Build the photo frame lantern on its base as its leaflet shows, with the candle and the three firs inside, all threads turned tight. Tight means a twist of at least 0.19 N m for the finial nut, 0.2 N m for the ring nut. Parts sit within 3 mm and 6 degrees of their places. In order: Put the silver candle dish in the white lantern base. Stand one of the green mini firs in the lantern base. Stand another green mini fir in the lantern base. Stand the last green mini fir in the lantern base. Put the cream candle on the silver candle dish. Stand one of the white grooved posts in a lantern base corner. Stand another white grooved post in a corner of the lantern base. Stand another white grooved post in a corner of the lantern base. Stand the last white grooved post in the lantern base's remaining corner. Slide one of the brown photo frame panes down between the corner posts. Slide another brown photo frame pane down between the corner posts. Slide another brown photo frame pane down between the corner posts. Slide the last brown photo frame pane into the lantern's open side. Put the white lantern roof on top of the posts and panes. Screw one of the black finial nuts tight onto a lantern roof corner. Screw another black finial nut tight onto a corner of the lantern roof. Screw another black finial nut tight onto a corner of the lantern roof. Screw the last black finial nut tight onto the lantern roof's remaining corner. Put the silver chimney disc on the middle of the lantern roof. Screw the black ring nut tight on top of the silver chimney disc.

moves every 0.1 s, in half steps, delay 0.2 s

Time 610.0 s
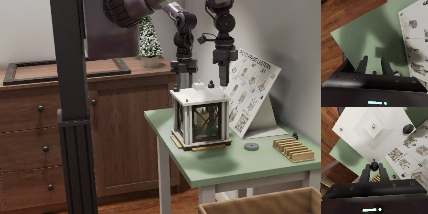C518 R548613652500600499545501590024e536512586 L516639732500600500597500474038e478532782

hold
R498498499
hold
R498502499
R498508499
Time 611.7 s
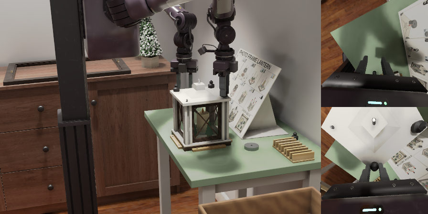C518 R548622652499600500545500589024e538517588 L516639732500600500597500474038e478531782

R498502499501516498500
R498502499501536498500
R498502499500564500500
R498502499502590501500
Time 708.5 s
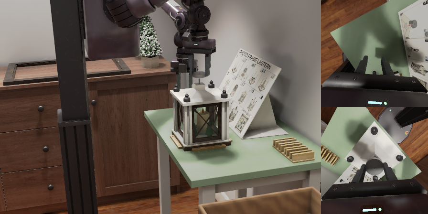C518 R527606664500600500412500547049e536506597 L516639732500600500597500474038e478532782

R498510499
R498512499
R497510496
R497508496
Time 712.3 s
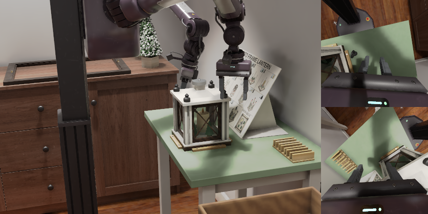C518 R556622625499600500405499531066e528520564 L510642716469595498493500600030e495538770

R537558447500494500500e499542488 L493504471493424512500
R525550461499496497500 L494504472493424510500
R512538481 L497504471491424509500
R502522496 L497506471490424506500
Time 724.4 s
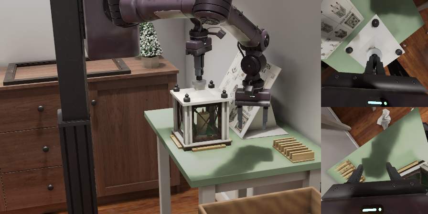C518 R566639611500600500403500525066e527531560 L527606665500600500444500417007e513514733

hold
hold
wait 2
L497498501498516499500e494478495
L497498501498536499500e489466490
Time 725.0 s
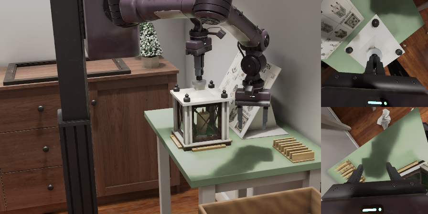C518 R566639611500600500403500525066e527531560 L527606665500600500444500417006e513514733

L497498501500564500500
L497498501498588499500
L497498501498598499500e491474491
L497498501500602500500e494480490
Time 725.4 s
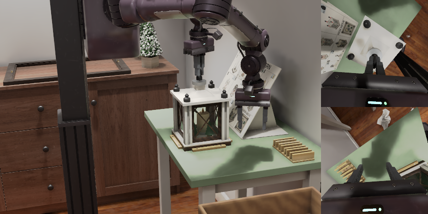C518 R566639611500600500403500525066e527531560 L527606665500600500413500451006e511508732

L497498501500602500500
L497498501498600499500
L497498501500600500500
L497498501500600500500e490474485
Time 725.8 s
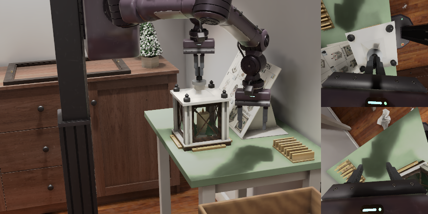C518 R566639611500600500403500525066e527531560 L527606665500600500404500526006e509503730

L497498501500600500500
L497498501500600500500
L497498501499602502500e488474485
L497498501500602500500
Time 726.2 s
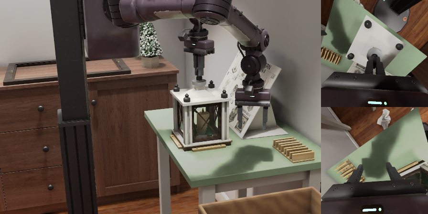C518 R566639611500600500403500525066e527531560 L527606665500600500449500586006e507498727

L497498501500600500500
L497498501500600500500e486474479
L497498501500600500500
L497498501500600500500
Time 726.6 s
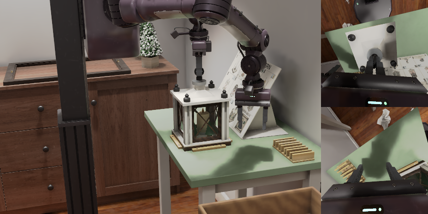C518 R566639611500600500403500525066e527531560 L527606665500600500525500597006e504492722

L497498501500602500500e482478475
L497498501500602500500
L497498501500600500500
L497498501500600500500
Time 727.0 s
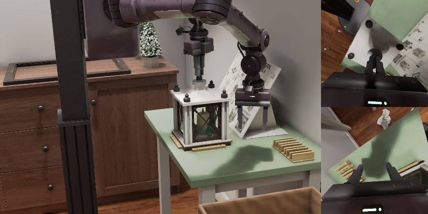C518 R566639611500600500403500525066e527531560 L527606665500600500586500552006e500486717

L497498501500600500500e481480467
L497498501500600500500e489488478
L497498501501600498500e500500496
L497498501500600500500e505506503
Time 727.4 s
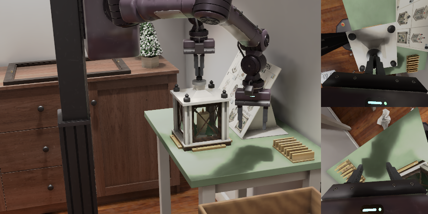C518 R566639611500600500403500525066e527531560 L527606665500600500597500478006e496482712

L497496501500600500500e501502498
L497496501501602498500e503502499
L497496501500602500500
L497496501500594500500
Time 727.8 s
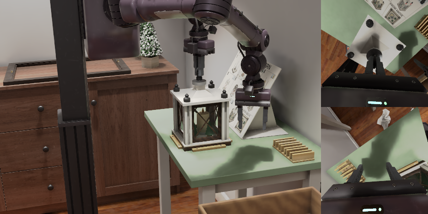C518 R566639611500600500403500525066e527531560 L527606665500600500554500416006e496483713

L497496501501558498500
hold
hold
hold
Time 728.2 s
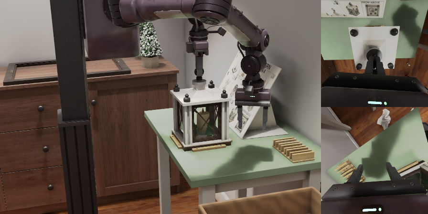C518 R566639611500600500403500525066e527531560 L527606665500600500512500401006e494481710

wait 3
L497494501
hold
hold
L497494501500500500540
L497494501500500500540
L497494501498500499540
L496496503500500500534
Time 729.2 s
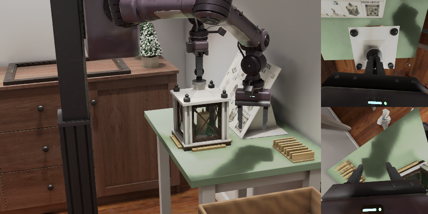C518 R566639611500600500403500525066e527531560 L527606665500600500512500401007e494481710

hold
hold
hold
hold
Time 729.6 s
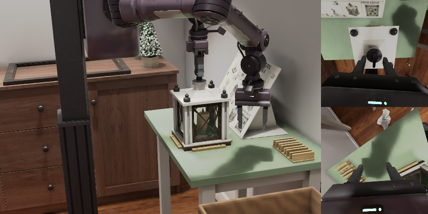C518 R566639611500600500403500525066e527531561 L527605665500600500512500401047e494481710

L496500503500492500500
L496500503500476500500
L497500501500450500500
L497500501500418500500
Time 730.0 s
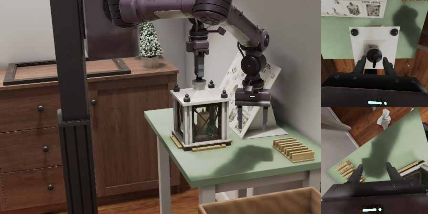C518 R566639611500600500403500525066e527531561 L527605665500600500520500402047e495481711

L498500504501400498500
L496500503501396498500
L497498501498394499500
L497498501500394500500
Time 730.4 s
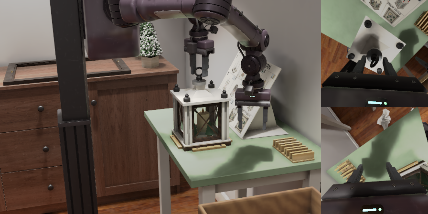C518 R566639611500600500403500525066e527531561 L527606665500600500579500438047e499486717

L496498503500394500500
L497500501500394500500e518524518
L497500501500396500500
L497498501501396498500
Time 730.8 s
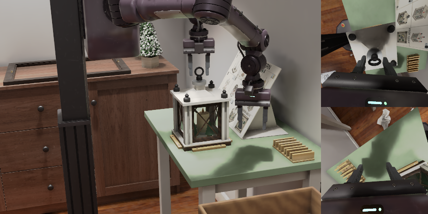C518 R566639611500600500403500525066e527531560 L527606665500600500599500516047e503491722

L497498501501394498500
L496500503500394500500
L496500503500394500500e513526514
L496498503500394500500
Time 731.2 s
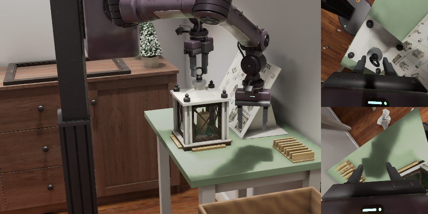C518 R566639611500600500403500525066e527531560 L527606665500600500557500582047e507498727

L497498501500396500500
L497500501500394500500
L497500501500394500500e511526510
L497498501501394498500
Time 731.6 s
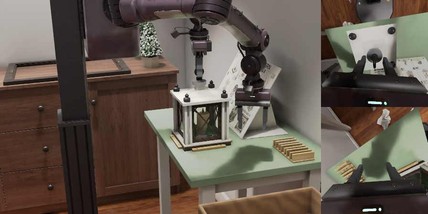C518 R566639611500600500403500525066e527531560 L527606665499600500479500598047e510504730

L497498501500396500500
L497500501500396500500
L496500503500394500500e505514503
L496498503500394500500e499496497
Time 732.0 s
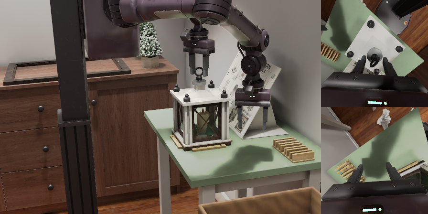C518 R566639611500600500403500525066e527531560 L527606665500600500415500552047e512510732

L497498501500394500500e501502498
L497498501500394500500e499498497
L499498502500394500500
L497500501500394500500e500498496
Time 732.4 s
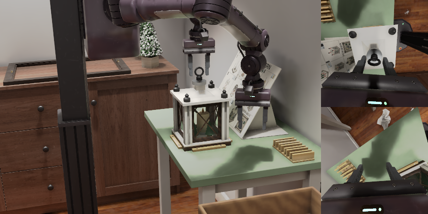C518 R566639611500600500403500525066e527531560 L527606665500600500404500473047e512510732

L497500501500394500500e500496496
L497498501500396500500
L496498503500420500500
L496500503500462500500
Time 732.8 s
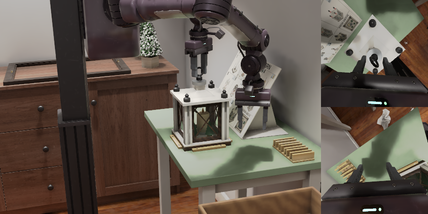C518 R566639611500600500403500525066e527531560 L527606664500600500453500412047e512511733

hold
L497498501
L497498501500500500460
L496498503500500500460
L496498503500500500460
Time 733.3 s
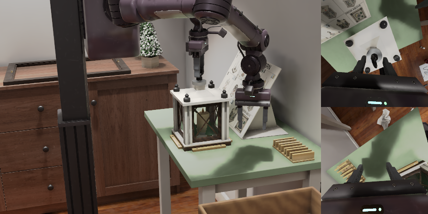C518 R566639611500600500403500525066e527531560 L527606665500600500469500405047e512513733

hold
L499500502500500500465
hold
hold
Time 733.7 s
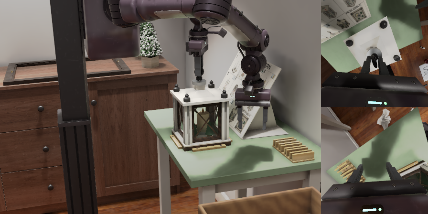C518 R566639611500600500403500525066e527531560 L527606665500600500469500405007e512513733

hold
hold
hold
hold
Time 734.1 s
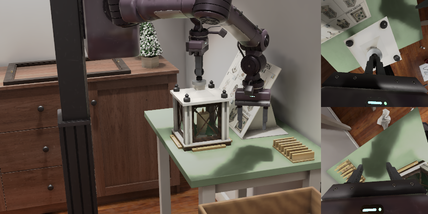C518 R566639611500600500403500525066e527531560 L527606665500600500469500405007e512513733

hold
L497500501498516499500e497492496
L497500501498538499500
L497500501500566500500
L497500501500588500500
L497498501498600499500e491474491
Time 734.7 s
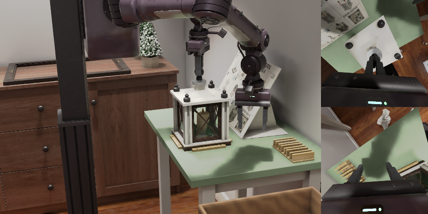C518 R566639611500600500403500525066e527531560 L527606665500600500450500413006e512510732

L497498501498602499500
L497498501500602500500
L497498501500602500500e490474488
L497498501498602499500
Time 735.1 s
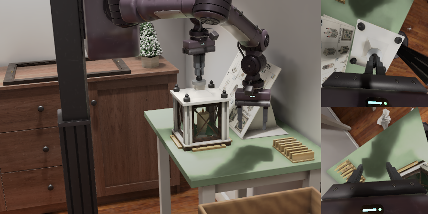C518 R566639611500600500403500525066e527531560 L527606665500600500404500472006e510505730

L497498501500602500500
L497498501500602500500e490474485
L497498501500600500500
L497498501500602500500e487472482
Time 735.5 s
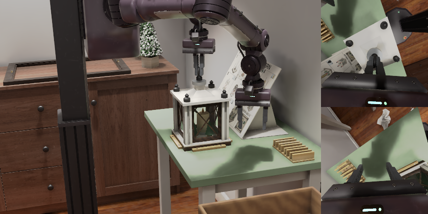C518 R566639611500600500403500525066e527531560 L527606665500600500412500548006e507499727

L497498501499602502500
L497498501500602500500
L497498501500602500500e484474478
L497498501499602502500
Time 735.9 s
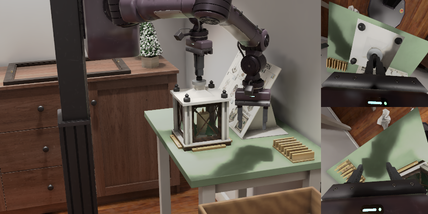C518 R566639611500600500403500525066e527531560 L527606665500600500471500596006e505493723

L497498501500602500500
L497498501500602500500e483476473
L497498501500602500500
L497498501500602500500
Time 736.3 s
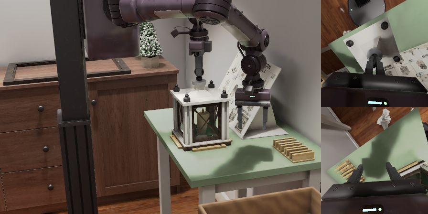C518 R566639611500600500403500525066e527531560 L527606665500600500547500588006e500487718

L497498501500602500500
L497498501500600500500
L497498501500602500500e491492484
L497498501500602500500e501502498
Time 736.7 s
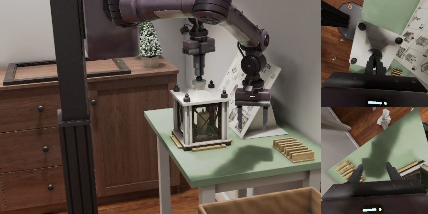C518 R566639611500600500403500525066e527531561 L527606665500600500596500529006e497483713

L497498501500602500500e503504499
L497498501500602500500e503502499
L497498501501602498500e504504500
L497498501501602498500e500500496
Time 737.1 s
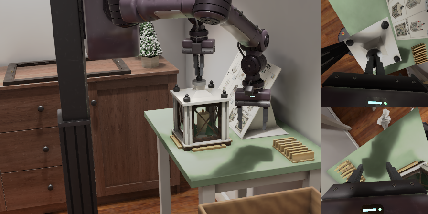C518 R566639611500600500403500525066e527531560 L527606665500600500588500453006e496483713

L497498501500602500500
L497498501500602500500
L497498501501594498500
L497498501500558500500
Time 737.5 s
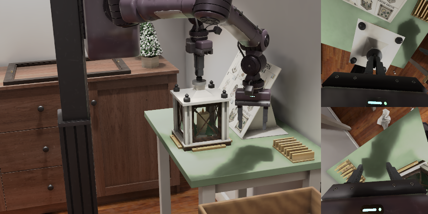C518 R566639611500600500403500525066e527531560 L527606665500600500529500404006e494481710

hold
hold
hold
hold
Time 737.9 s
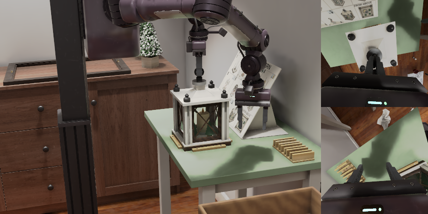C518 R566639611500600500403500525066e527531560 L527606665500600500494500400006e493480708

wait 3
L497500501500500500540
L497500501500500500540
L497500501500500500540
L497500501500500500537
L496498503
hold
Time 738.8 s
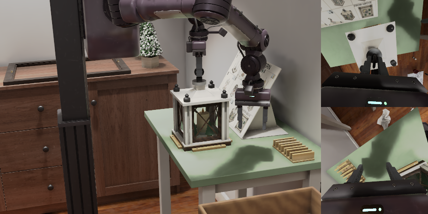C518 R566639611500600500403500525066e527531560 L527606664500600500494500400032e493480708

hold
hold
L497500501498492499500
L497500501500476500500
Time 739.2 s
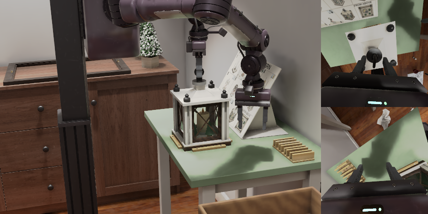C518 R566639611500600500403500525066e527531561 L527606665500600500494500400048e493480708

L496500503500450500500
L499500502501422498500
L498500504501406498500
L496498503500400500500
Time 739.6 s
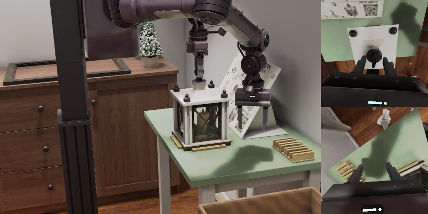C518 R566639611500600500403500525066e527531561 L527606665500600500523500403048e495482711

L497498501500398500500e520520522
L497500501500398500500
L497500501500398500500
L496498503500400500500
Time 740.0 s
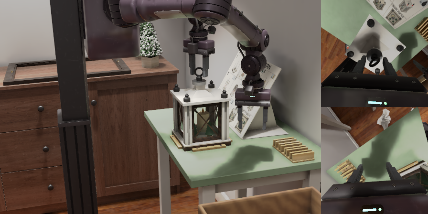C518 R566639611500600500403500525066e527531560 L527606665500600500584500446048e500486717

L498498504501400498500
L497500501501398498500e517524516
L497500501498398499500
L497498501500400500500
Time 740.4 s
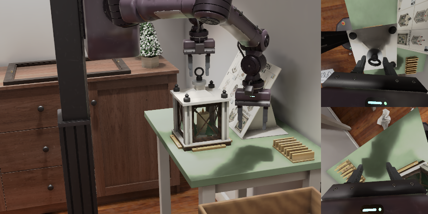C518 R566639611500600500403500525066e527531560 L527606665500600501598500521048e504492722

L496498503500400500500
L497500501500398500500e514526512
L497500501500398500500
L497498501500398500500
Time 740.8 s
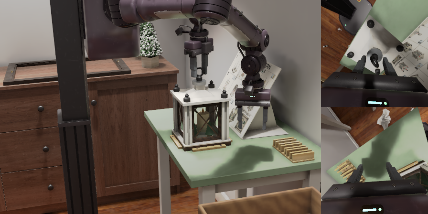C518 R566639611500600500403500525066e527531560 L527606665500600500555500584048e507498726

L497498501500400500500
L496500503501400498500e511524508
L496500503501400498500
L497498501500400500500
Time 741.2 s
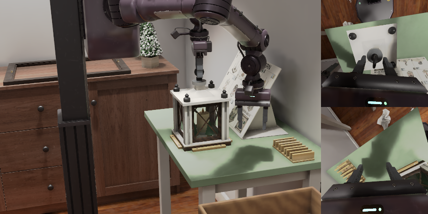C518 R566639611500600500403500525066e527531560 L527606665500600500480500598048e510504730

L497498501500398500500
L497500501500398500500e508524506
L497500501500400500500
L496498503500400500500e501502498
